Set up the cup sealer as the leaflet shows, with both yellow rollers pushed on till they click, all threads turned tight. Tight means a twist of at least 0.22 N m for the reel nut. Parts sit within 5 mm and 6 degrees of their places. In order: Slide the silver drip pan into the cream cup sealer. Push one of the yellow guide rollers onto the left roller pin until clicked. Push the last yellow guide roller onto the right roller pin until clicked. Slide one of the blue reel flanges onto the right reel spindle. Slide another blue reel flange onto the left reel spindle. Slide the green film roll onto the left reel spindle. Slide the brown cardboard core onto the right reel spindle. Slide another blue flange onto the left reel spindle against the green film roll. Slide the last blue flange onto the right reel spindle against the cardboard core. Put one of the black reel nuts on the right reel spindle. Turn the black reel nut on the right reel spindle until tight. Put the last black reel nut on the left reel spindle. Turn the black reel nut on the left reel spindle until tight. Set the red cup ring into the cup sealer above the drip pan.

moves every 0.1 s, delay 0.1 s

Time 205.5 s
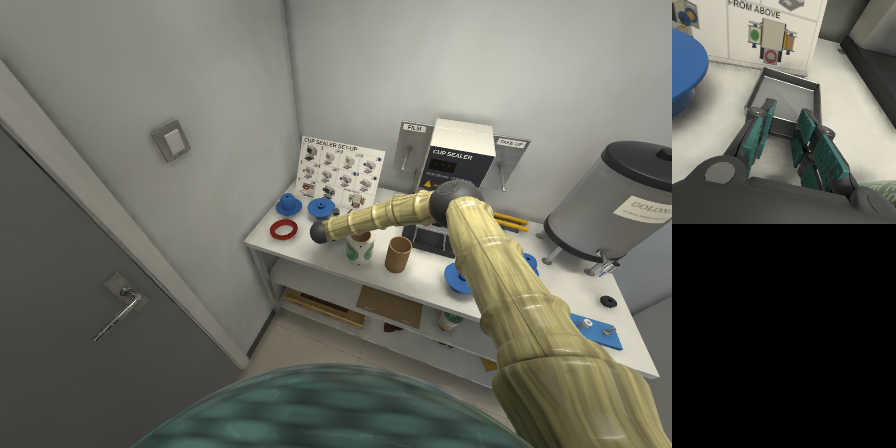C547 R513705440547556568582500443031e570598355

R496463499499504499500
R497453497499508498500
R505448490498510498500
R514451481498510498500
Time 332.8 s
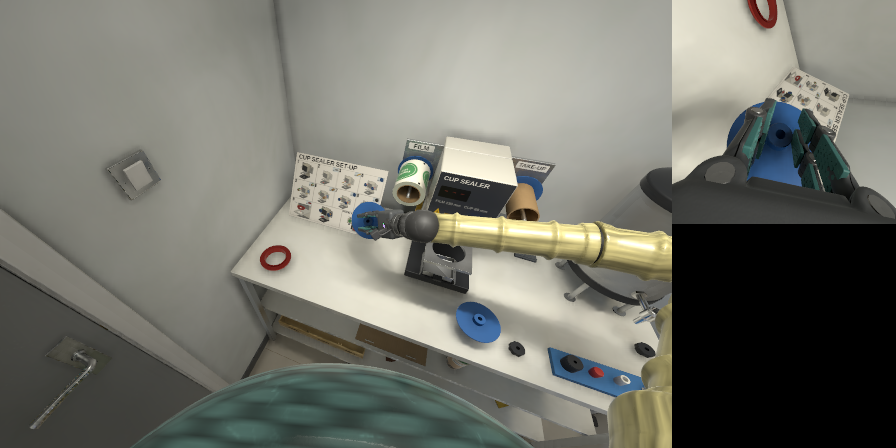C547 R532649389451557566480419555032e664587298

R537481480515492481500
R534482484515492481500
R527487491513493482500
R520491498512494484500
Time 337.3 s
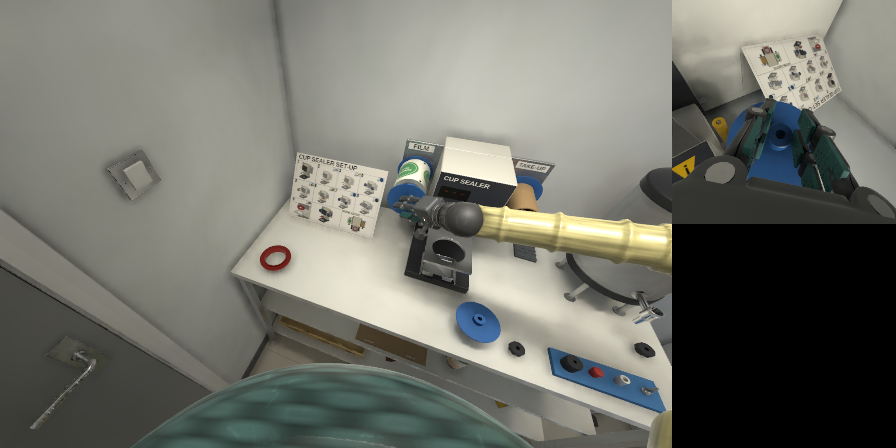C547 R557640401462552577440423523032e671575287

R506499517
R505499514
R504499511
R503499509
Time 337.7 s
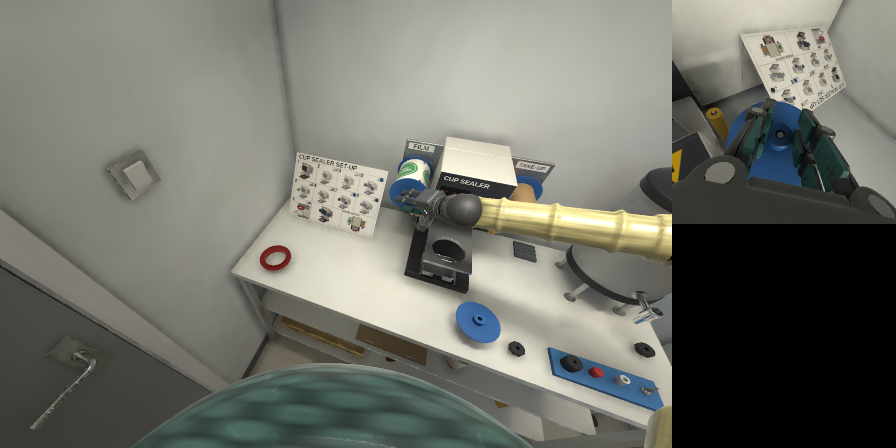C547 R559640407462552577440423523032e670574289

R502499508e498502503
R501499506e500502501
Re500502500
hold
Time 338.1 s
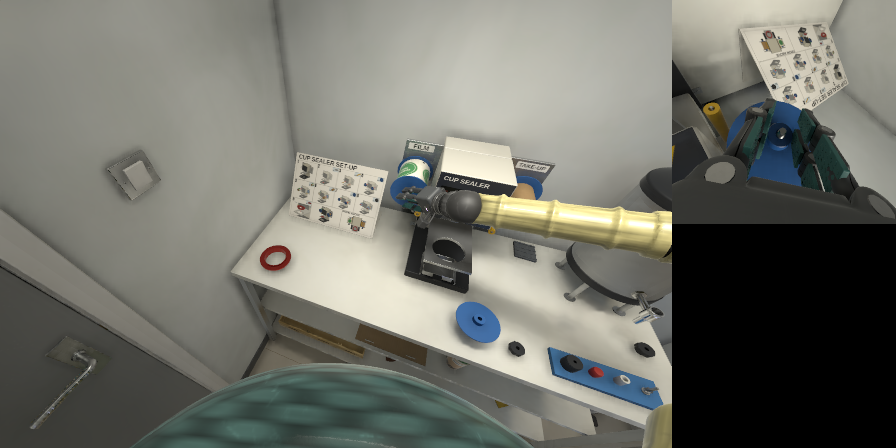C547 R560640409463552577441423524031e669574290

R499499500501499500500
hold
hold
R499499501500499500518
hold
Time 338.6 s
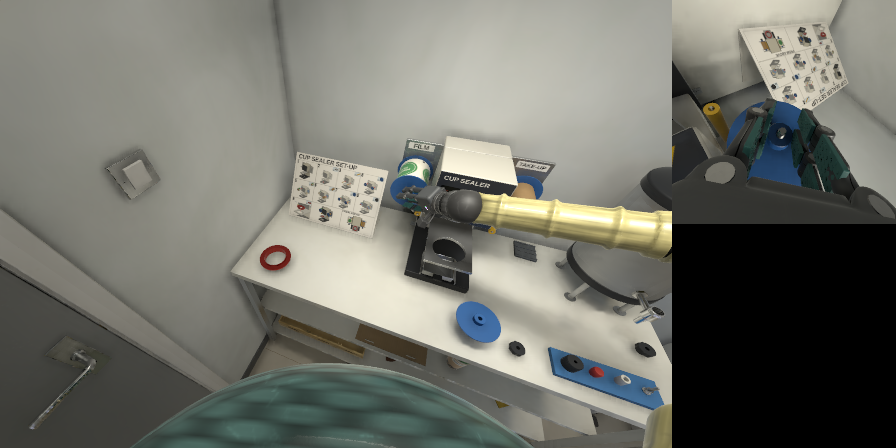C547 R560639409462552577441423524031e669573290

hold
hold
R500500499
hold
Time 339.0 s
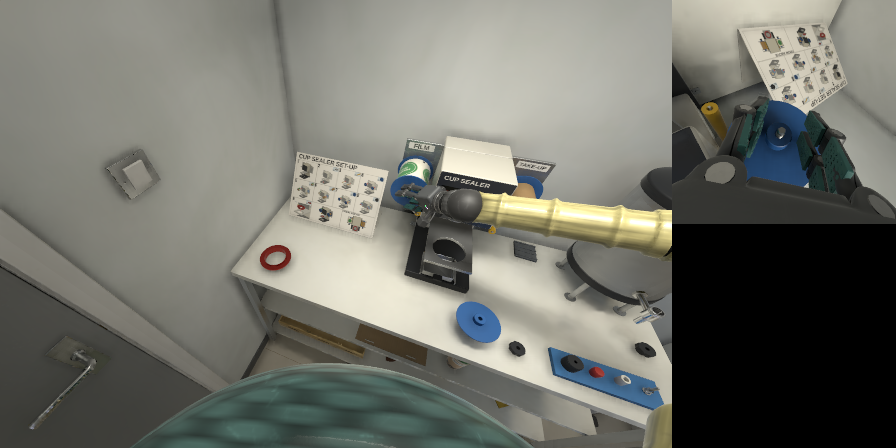C547 R560639409462552576441423523049e669573290

hold
hold
R499497491
R498495481
R499495471497501503500
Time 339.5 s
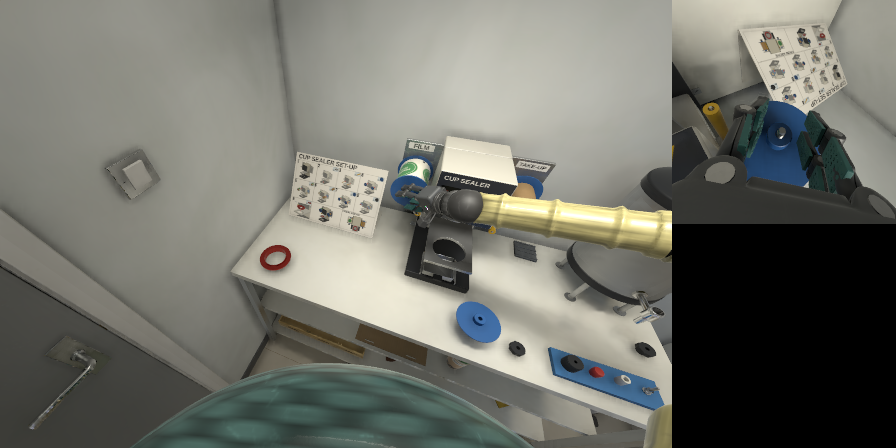C547 R560638406462552576441423523049e671573287

R502496465494503508500
R510501461489504512500
R518506458485505515500e518499457
R523509457484506515500e518501452
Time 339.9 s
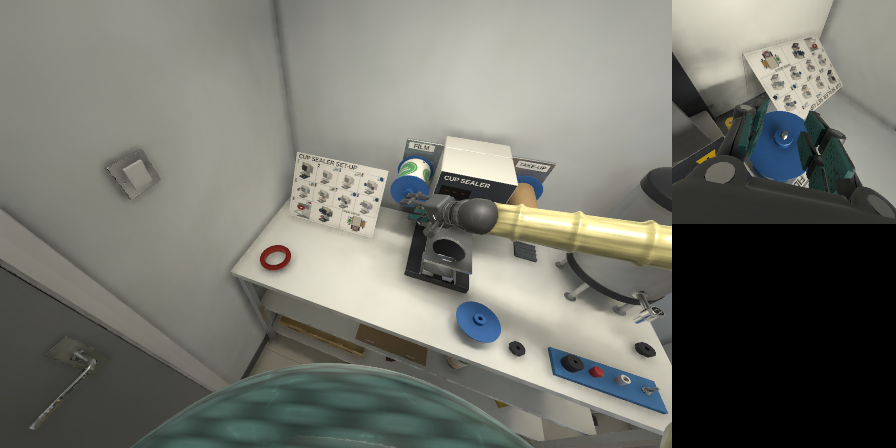C547 R563638390458556572453419536049e677573272

R526511458485506514500e517504448
R528512458485507514500
R530512458486508514507
R531513458487509514500
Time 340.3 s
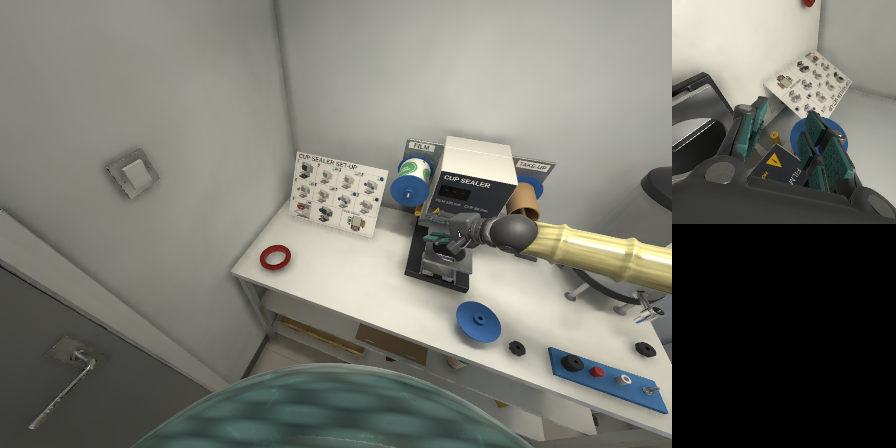C547 R575642371453561563476422557049e684576248

R532513459488510513500
R532515460488510513500
R532517461489511514500e500516437
R532518462489511514500e496514438
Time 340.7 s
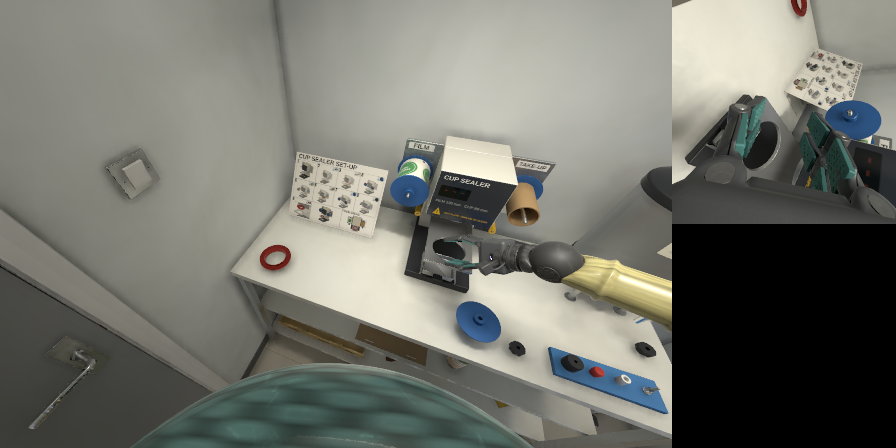C547 R591650352449561560505432573056e685584220

R532520462489512514500
R531521464489512515500
R530523466489512515500
R529525470488512516500
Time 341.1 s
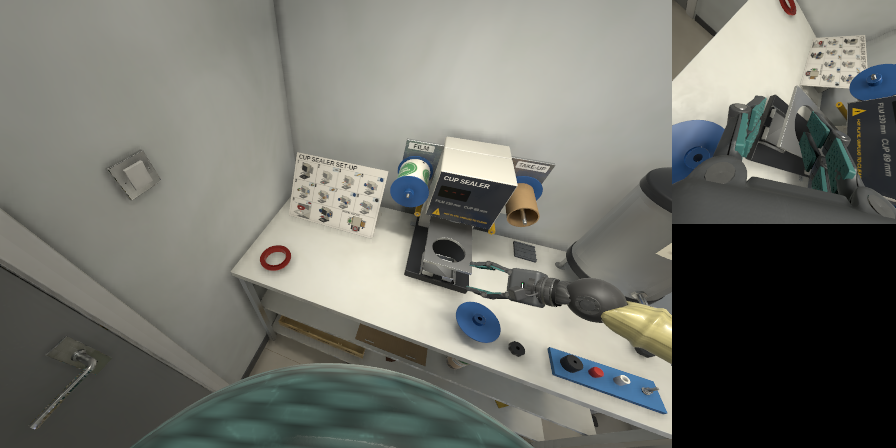C547 R603658337447560560530447580056e681591195

R527527472487512516500
R525530475486512516500
R522531479486511516500
R515529486486510515500e497506494
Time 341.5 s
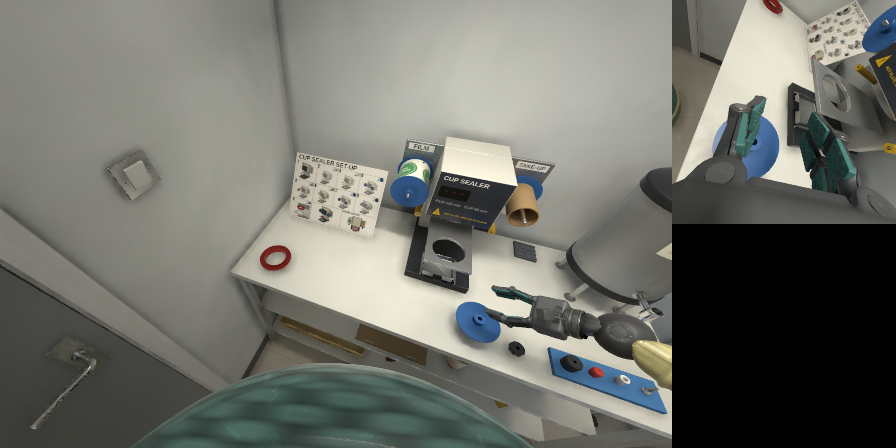C547 R615671325443558558555474580056e676596182

R509525492488509512500e501500504
R504518497491507509500
R500510500494504505500
R499504500496501502500
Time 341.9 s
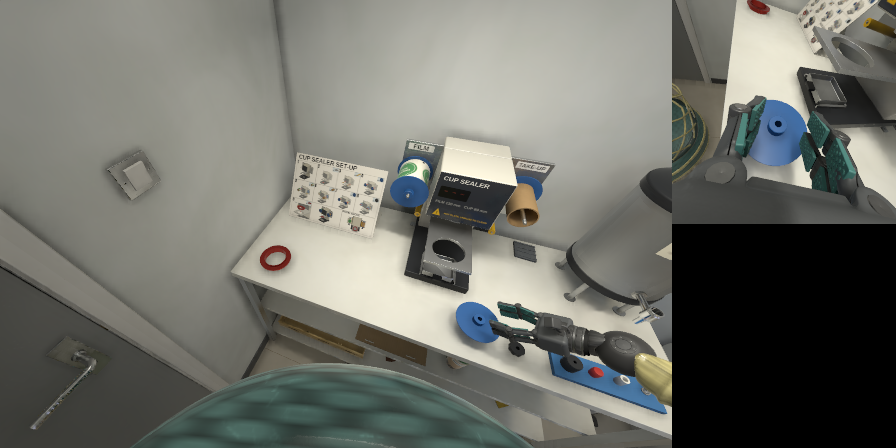C547 R618680322440557556567497575056e676597183

R499502500
hold
R499499500500501500500
R499499500
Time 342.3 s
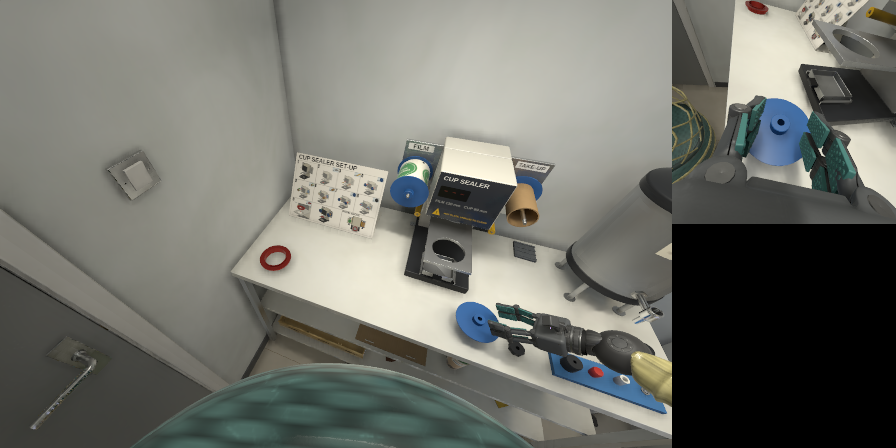C547 R618681322439557555567499574056e677596184

hold
R499500501
R495504505500499500500
R490509510
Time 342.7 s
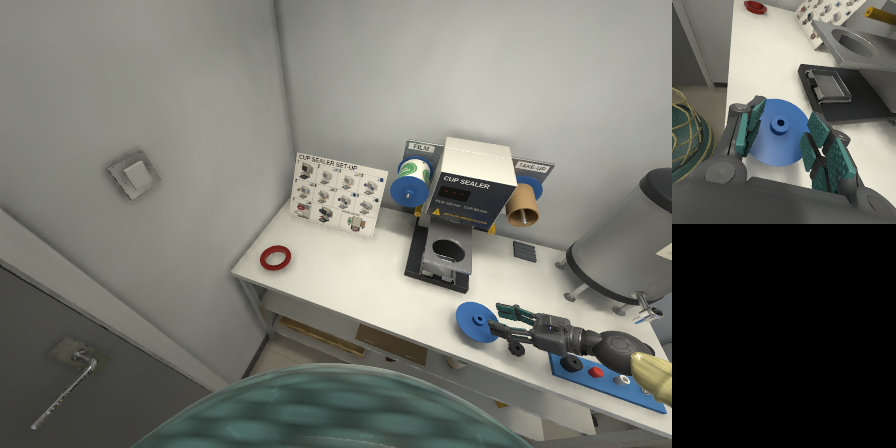C547 R618682323440557555567500574056e678596186

R487514512
R487516512
R490513509
R493508505
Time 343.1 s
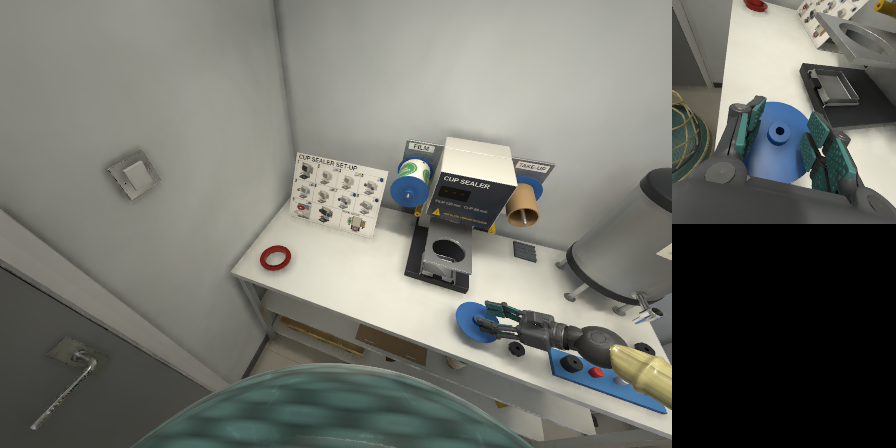C547 R613688328439557555567500574056e681596197

R496504502
hold
hold
R500500500500500500460
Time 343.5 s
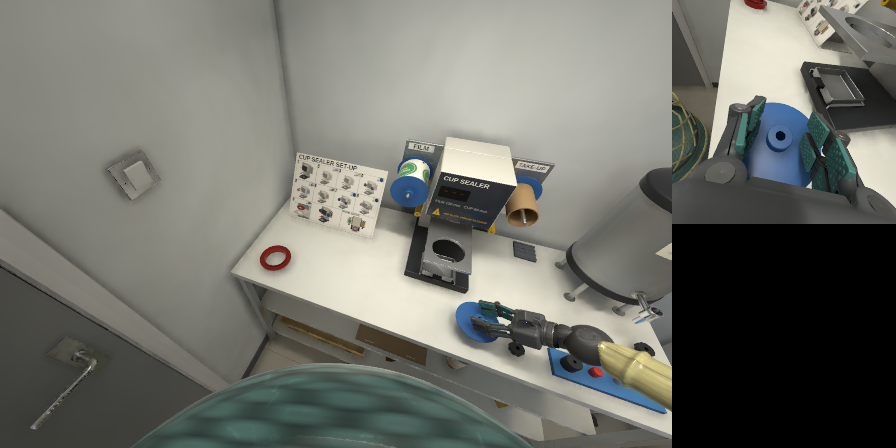C547 R612689329439557555567500574056e681595199

R499500500500500500460
R499499500500500500460
R499499500500500500467
hold
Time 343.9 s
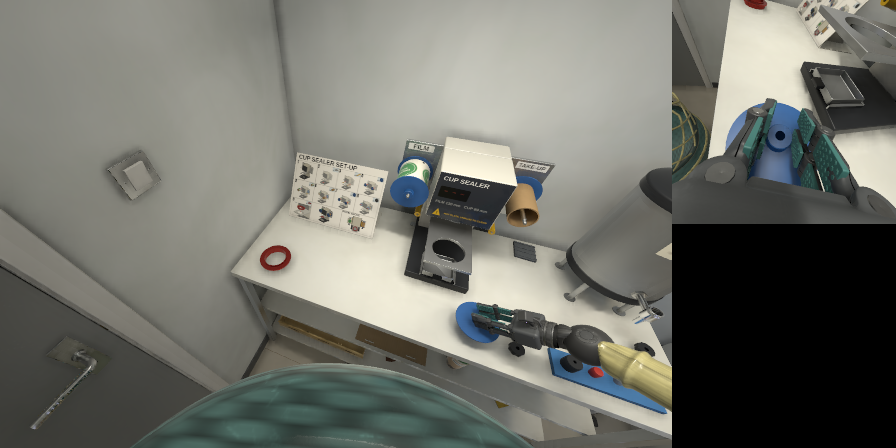C547 R611690329439557555567500574031e681596199

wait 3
R500490500503498497500
R501480500506495494500
R503473501511491489500e496499484
R505468503516489485500e495499481
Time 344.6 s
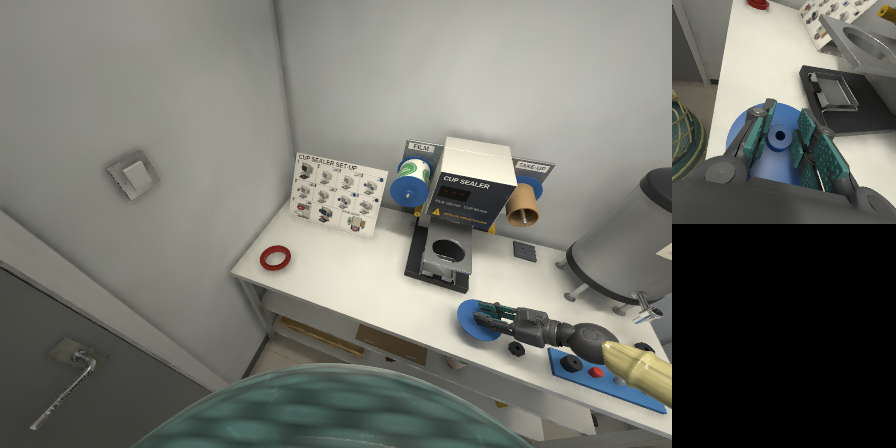C547 R612684329440558555563491577031e680595194

R508466506518488482500e494502481
R510467508518487481500
R511469509517488481500
R512469510517488481500
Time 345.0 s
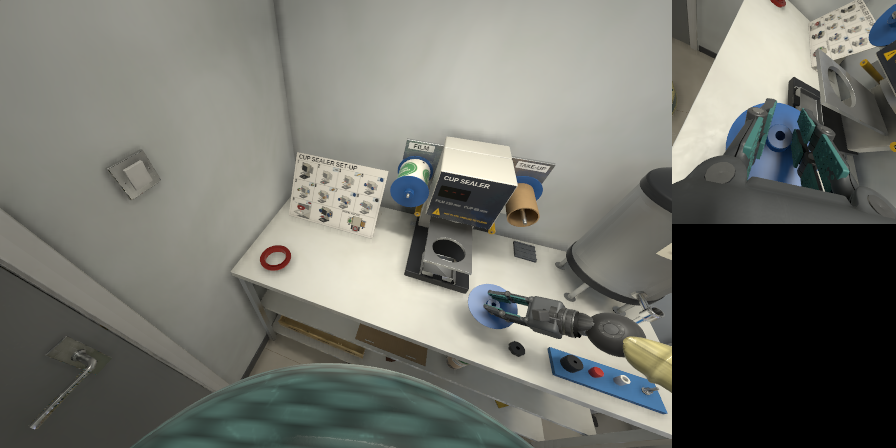C547 R616669332445558560539455580031e678596187

R513470510516488480500
R513471511516489479500
R512471512517489479500
R512472513516489480500
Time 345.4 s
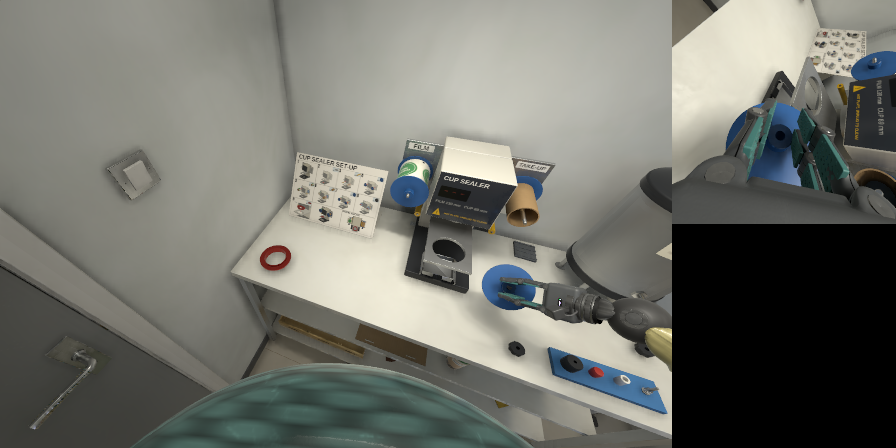C547 R622656336452559565507428569031e676598183

R513473514516488480500e500501501
R513474515516488479500
R512477516516488479500
R511481517515488480500
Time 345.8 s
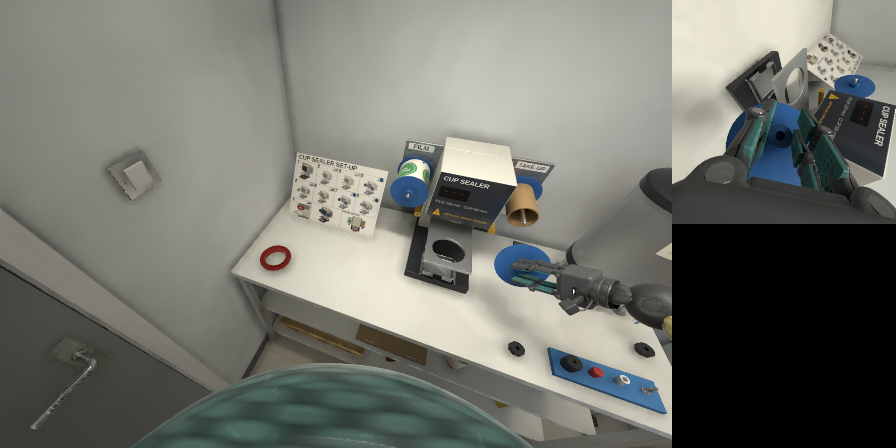C547 R628645343458556571471417548031e676600185

R510485517513490482500
R509491516511492485500
R505495512508494489500
R503498507505496493500
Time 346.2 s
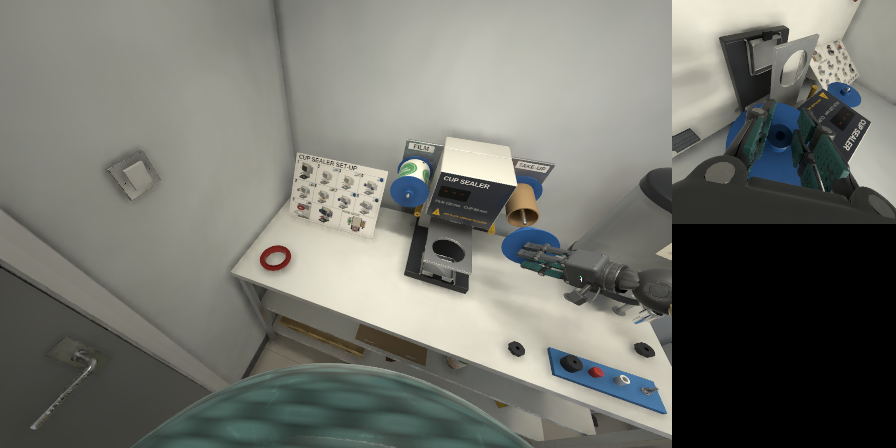C547 R632640350460553575444421526031e678600189

R501499504502498496500
R500499502501500498500
hold
hold
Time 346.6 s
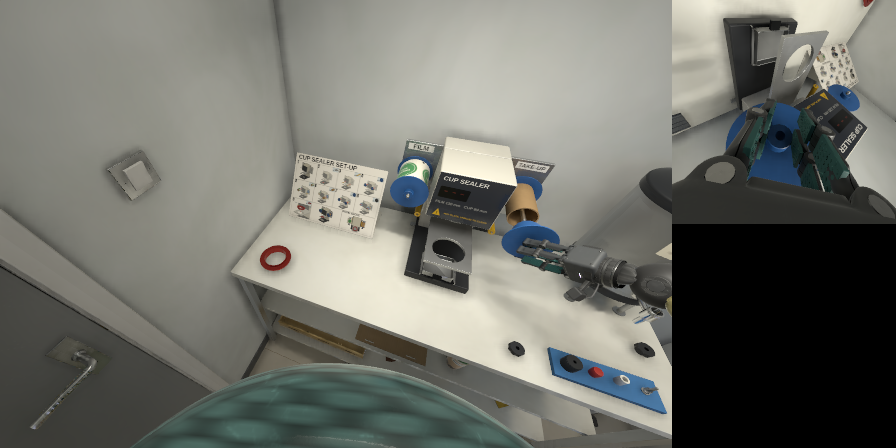C547 R633640352462553576440424523031e678599190

R499499499
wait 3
R500499502
R500499505
R500500506
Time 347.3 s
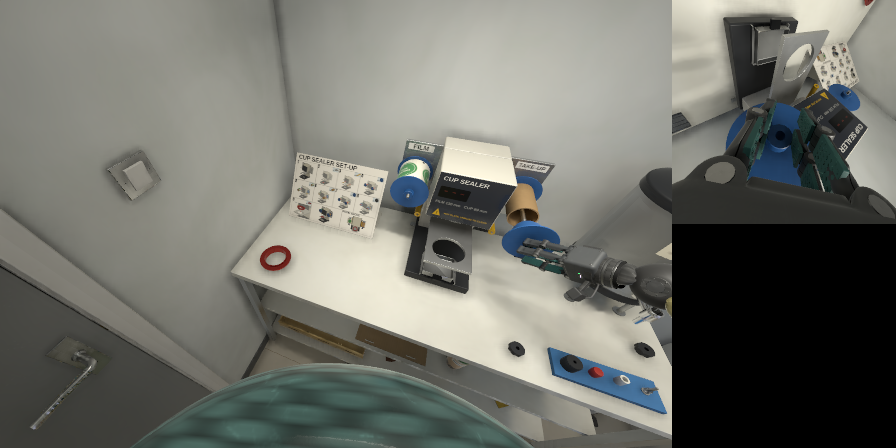C547 R633640352462553576440424523031e679599191

R500500506
R501499505
R501499505
R501499505
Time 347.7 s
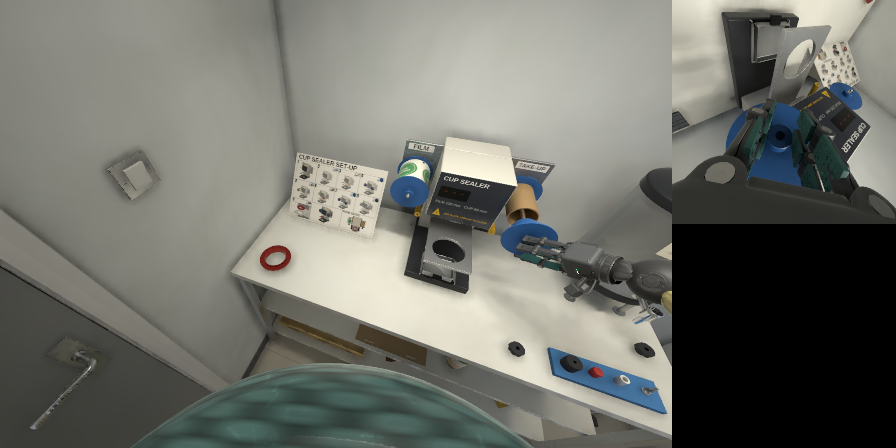C547 R634640355461553576440423523031e680598194

R501499505
R501499505
R501499505
R501500505
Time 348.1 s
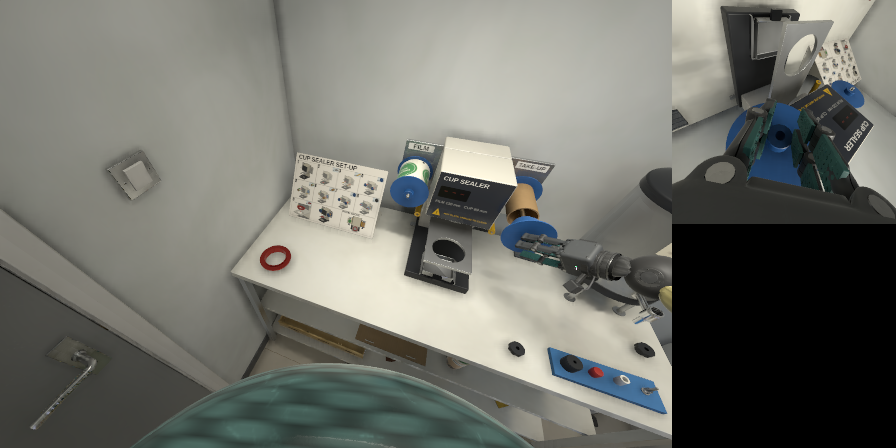C547 R635640357462553576440423523031e680597196

R501500505
R502499505
R502499505
R501499505
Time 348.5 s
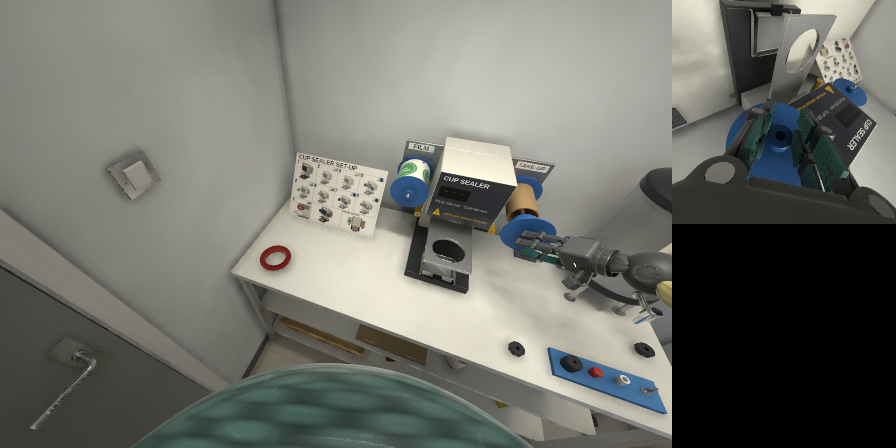C547 R636640359462553576440423523031e681596198

R501499505
R501499505
hold
hold
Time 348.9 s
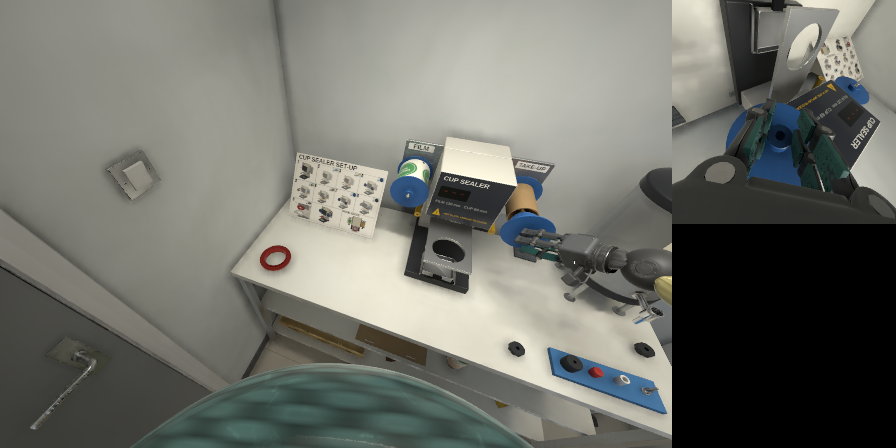C547 R637640361462553576440424523031e682595200

hold
R501499506501501500500
R504499513
R506499518
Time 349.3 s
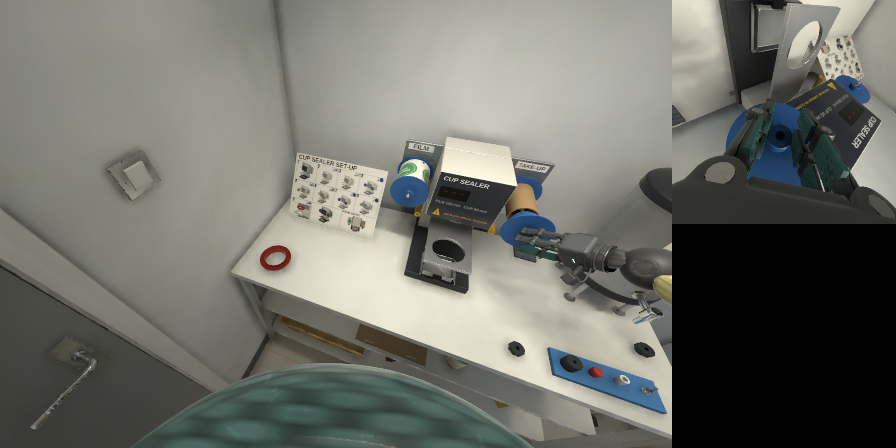C547 R637640363462552576440423523031e682594203

R507499521
R508499520
R506499517
R504499513
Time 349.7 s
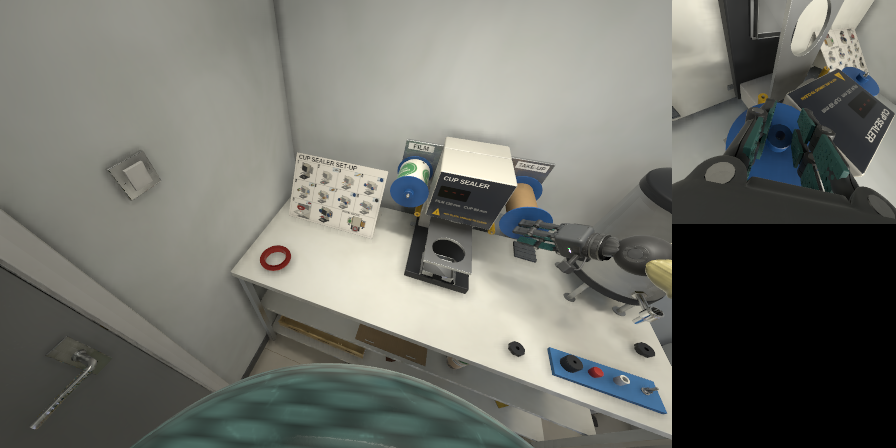C547 R640640372462552576440423523031e684590212

R504499511
R503498510
R502499508
R501499505
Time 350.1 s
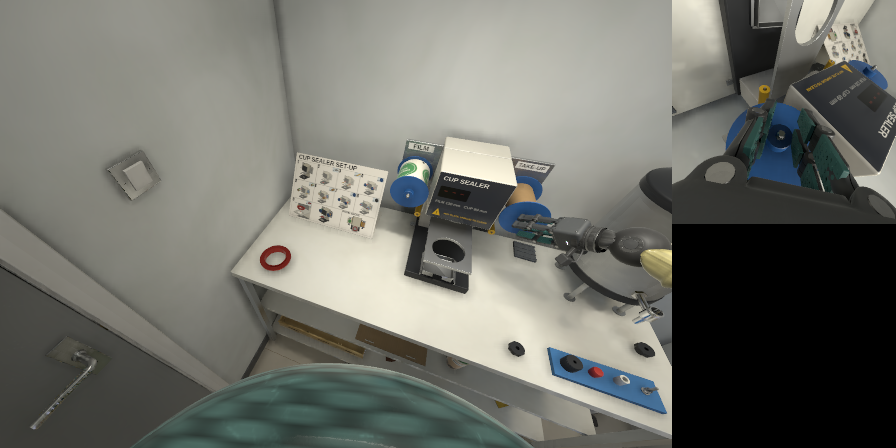C547 R642640377462553576440423523031e685587216

hold
hold
hold
R500499501
R499499500501501500519
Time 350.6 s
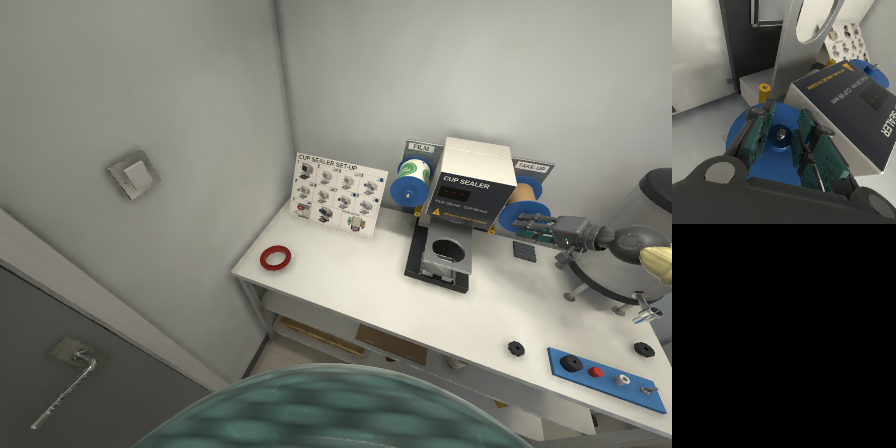C547 R643640377462553576440423523031e685587217

hold
hold
hold
hold
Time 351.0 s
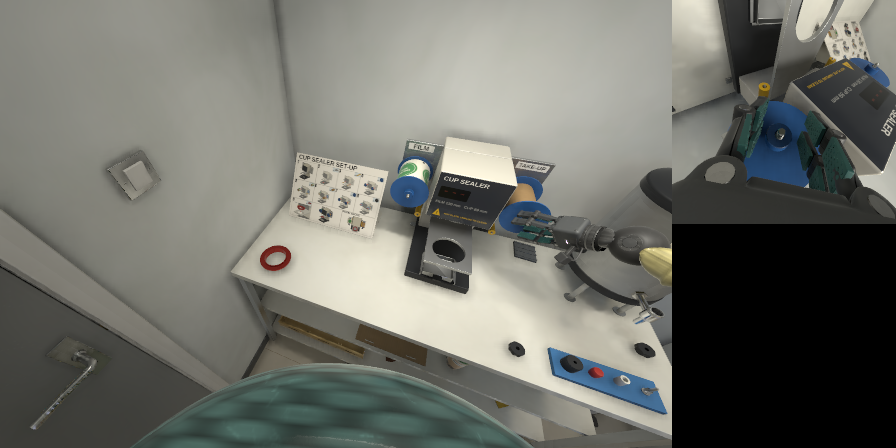C547 R643640377462552577440423523050e685588216

hold
hold
hold
R499497491
R499495481499500500500
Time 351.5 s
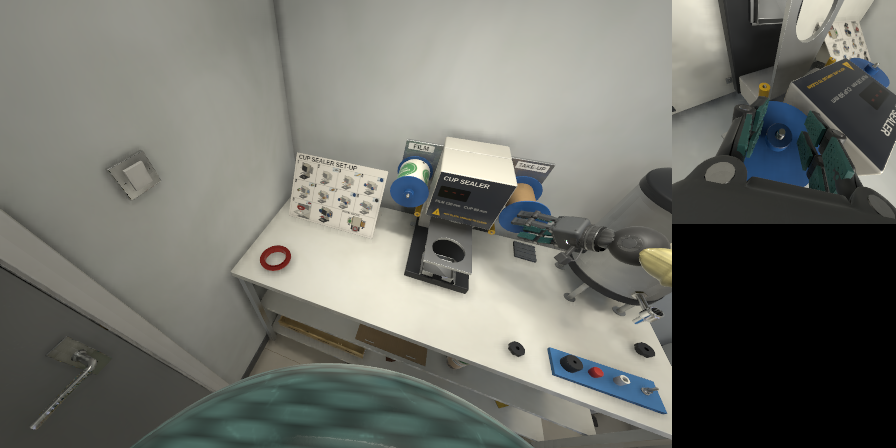C547 R642639375462552577440423523050e684589214

R500495471498501501500
R502496465496503503500e493515462
R512502459494504505500
R522508455492505505500
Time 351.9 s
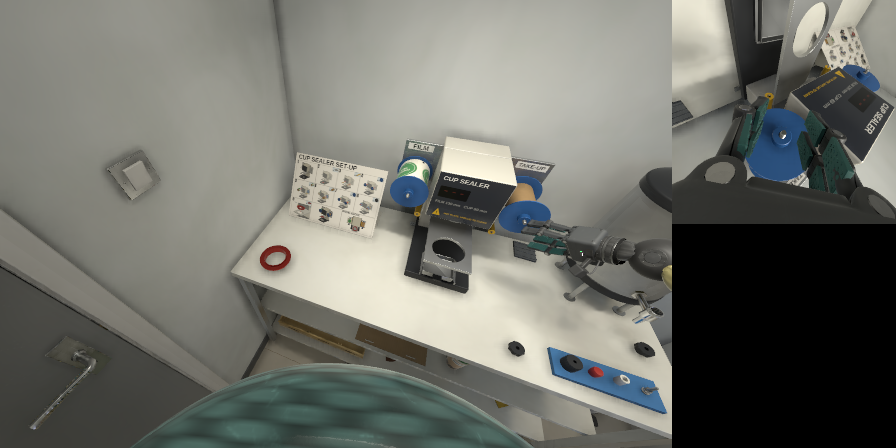C547 R645638361463555575444422530050e681596198

R530512453492505506500
R535515454492505506500
R538516455492506505500
R538517457491506504500e484509465
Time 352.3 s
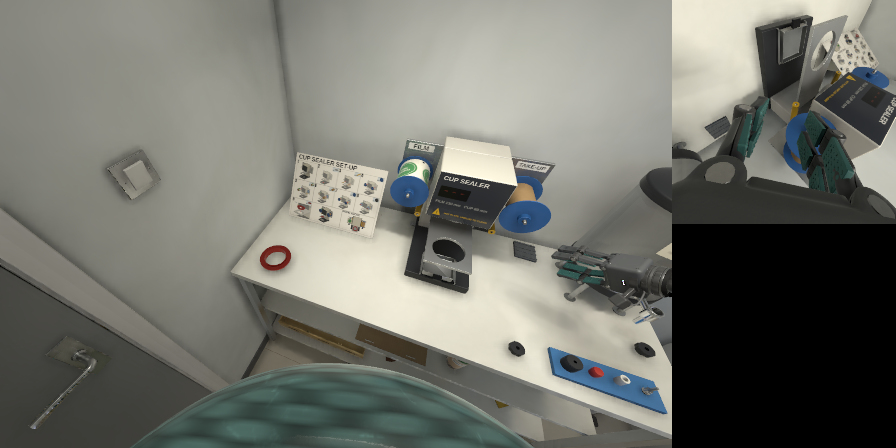C547 R662645338465561571455423545050e673605179

R539517459491506503500e486505471
R541517460492506503500e487503474
R542518462491506503500e490500479
R543518464491507502506e492498484
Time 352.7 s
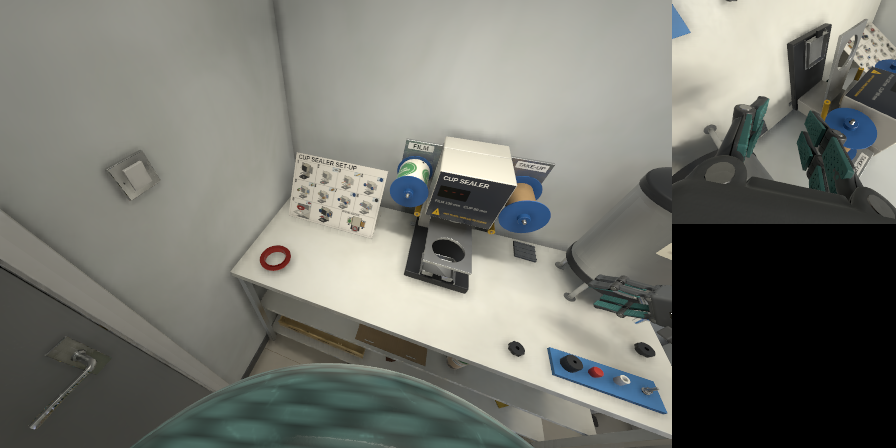C547 R677652323468567567462426556050e667607168

R544519465490507502500e494496487
R544519466490507502500e497494492
R545520469490508501500e501492499
R546521471489508501500e504490503
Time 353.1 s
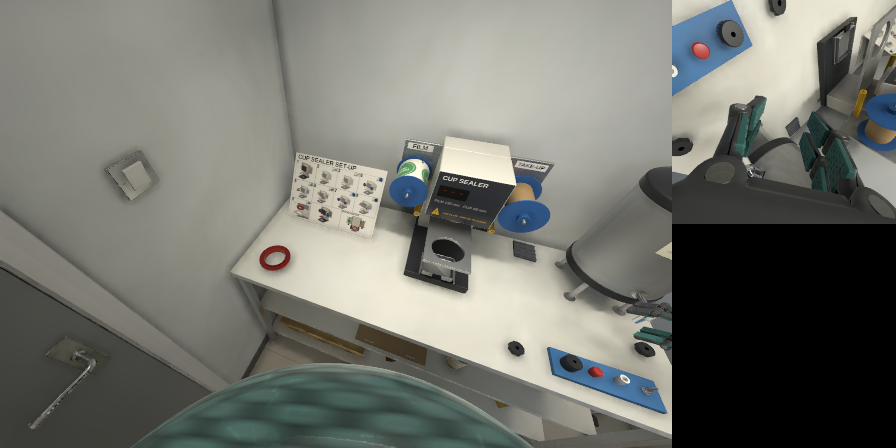C547 R699662306473577559473436572056e664605163

R546522475488509500500e508489510
R547523479486510499500e511486515
R546524485485510499500e516483525
R545526490484510498500e519482533
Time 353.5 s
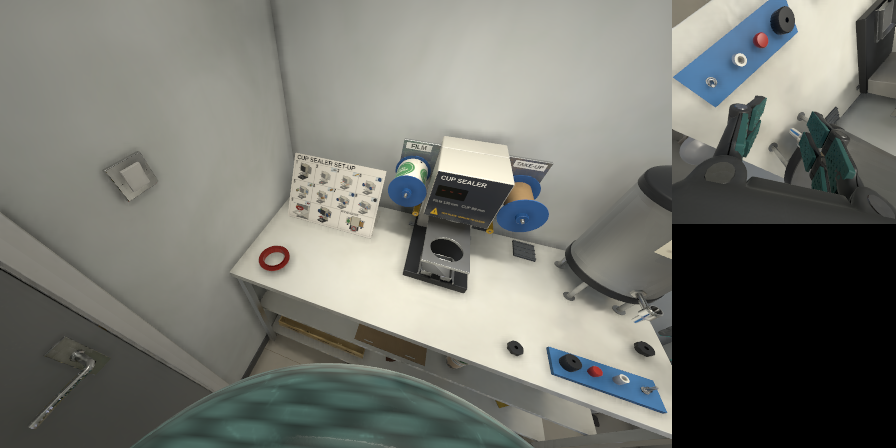C547 R717672298479586547483449585056e666599169

R542528500483510497500e522481544
R536529509482510496500
R527528520481509494500
R518527526481508493500
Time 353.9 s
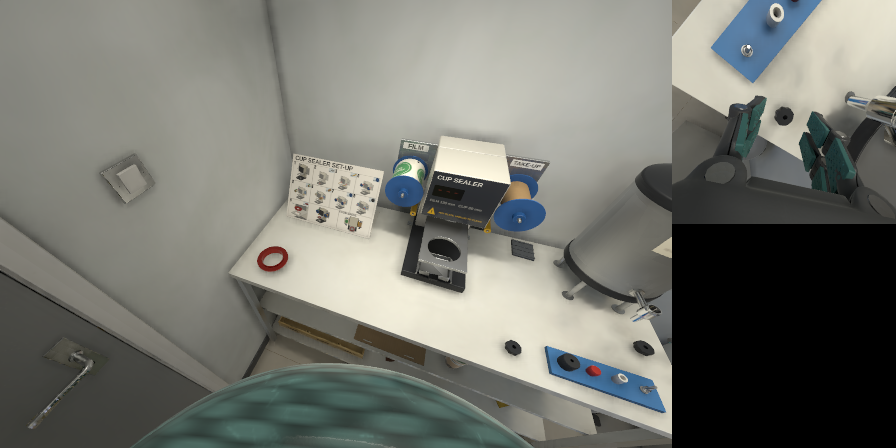C547 R731689303490597522496477597056e670591189

R507523527482507493500
R498518523484505493500
R492511516489503494500
R489505508493501496500
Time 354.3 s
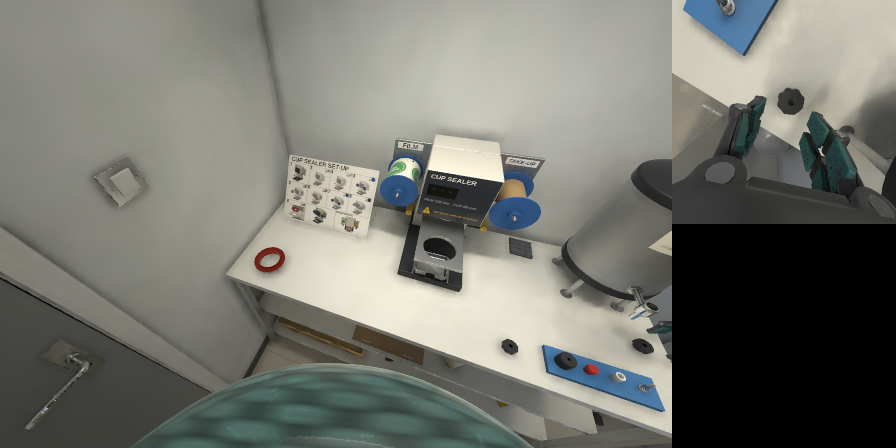C547 R728698311499600503502497600056e667587209

R487501502495500498500
hold
hold
hold
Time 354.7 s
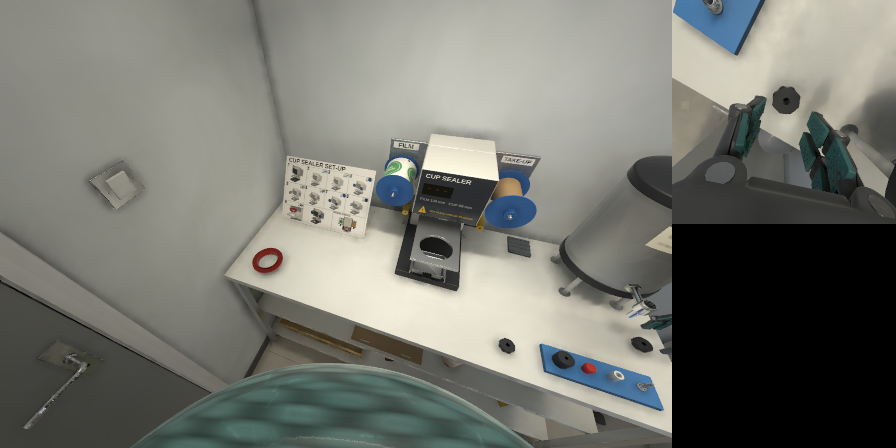C547 R725697312498600503506498600056e664588210

hold
hold
R476508502495493497500
R469512501494491496500
